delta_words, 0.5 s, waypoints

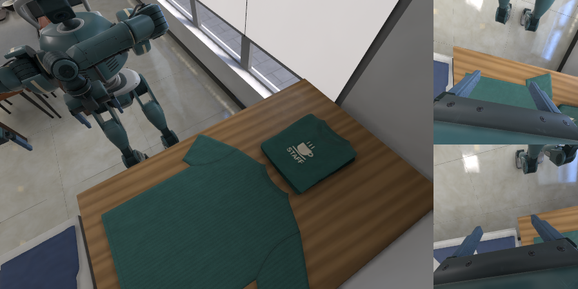R -764 602 339, 0 100 0, 85 0 52, 104. L -420 538 443, 0 100 0, 85 0 52, 104. Base. Camera 849, -5 86 51, 100 6 0

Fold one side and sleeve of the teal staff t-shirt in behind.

R right 92 down 42 near 47 tipaway 0 close 19 L right 95 down 59 away 28 tipaway 0 close 19 B500500500
